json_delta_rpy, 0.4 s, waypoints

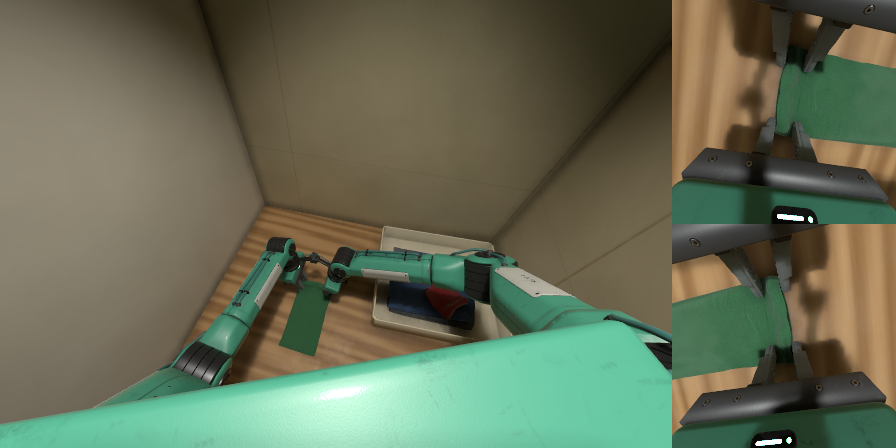R 513 -39 15, 7 27 -96, 92 -40 -5, 25. L 549 48 15, -12 -22 -97, -92 39 3, 25. Base. Head -9 52. Camera 130 -12 880, 61 -9 -79, -15 -99 0

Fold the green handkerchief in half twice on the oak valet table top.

{"right": {"position": {"x": -2.4, "y": -1.0, "z": -1.9}, "rotation": {"roll": -0.1, "pitch": 0.3, "yaw": 0.0}, "grip": 0.22}, "left": {"position": {"x": -2.0, "y": 1.1, "z": -1.5}, "rotation": {"roll": 0.3, "pitch": 0.5, "yaw": 0.0}}, "base": {"forward": 0.0, "left": 0.1, "turn_left": 0.0}, "head": {"pan": 0.1, "tilt": 0.2}}
